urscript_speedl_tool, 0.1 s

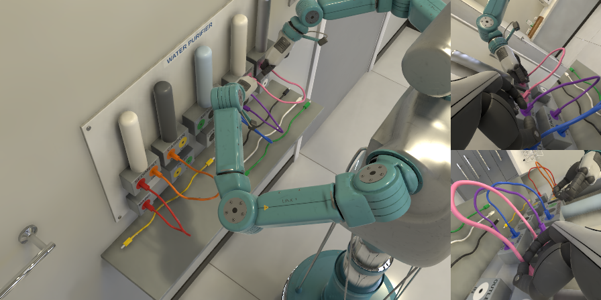R 134 1141 1126, -27 94 22, -64 0 -77, 0, tips 19 37 106, 19 52 108, 7 45 63. L 48 1093 957, -12 94 31, -51 21 -83, 7, tips 18 -31 106, 18 -63 107, 6 -43 74. Base. Camera 2273, 0 81 58, 100 0 0

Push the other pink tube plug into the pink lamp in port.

speedl(in_tool([0.003, -0.005, -0.001, 0.00, 0.00, 0.00]), a=5) # right
rq_move(254) # right
set_thumb([0.000, 0.000, 0.000]) # right
set_index([0.000, 0.000, 0.000]) # right
set_middle([0.000, 0.000, 0.000]) # right
speedl(in_tool([-0.003, 0.004, -0.002, 0.00, 0.00, 0.00]), a=5) # left
rq_move(237) # left
set_thumb([0.000, 0.000, 0.000]) # left
set_index([0.000, 0.000, 0.000]) # left
set_middle([0.000, 0.000, 0.000]) # left
set_base([0.000, 0.000, 0.00])
